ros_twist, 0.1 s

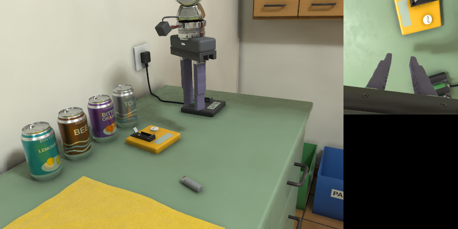R 335 617 90, 0 0 -100, 96 28 0, 40. Camera -368 846 365, 90 -21 -38, -26 -97 -6

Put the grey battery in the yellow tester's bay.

twist: {linear: {x: -0.165, y: 0.059, z: 0.001}, angular: {x: 0.01, y: 0.03, z: 1.43}}
gripper: {position: 0.040}
